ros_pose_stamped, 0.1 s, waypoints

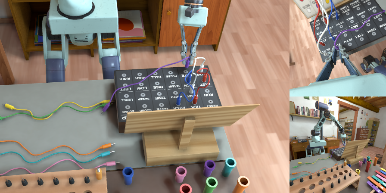R 337 399 117, 51 -9 -85, -16 -99 0, 11. Base. Camera 1192 105 933, -64 11 -76, 11 99 5
pose: {position: {x: 0.3371, y: 0.3991, z: 0.1169}, orientation: {x: 0.960, y: -0.077, z: 0.270, w: 0.024}}
gripper: {position: 0.0110}
base: {forward: 0.0000, left: 0.0000, turn_left: 0.000}

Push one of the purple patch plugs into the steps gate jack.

pose: {position: {x: 0.3372, y: 0.3999, z: 0.1042}, orientation: {x: 0.961, y: -0.081, z: 0.264, w: 0.021}}
gripper: {position: 0.0000}
base: {forward: 0.0005, left: 0.0005, turn_left: 0.000}
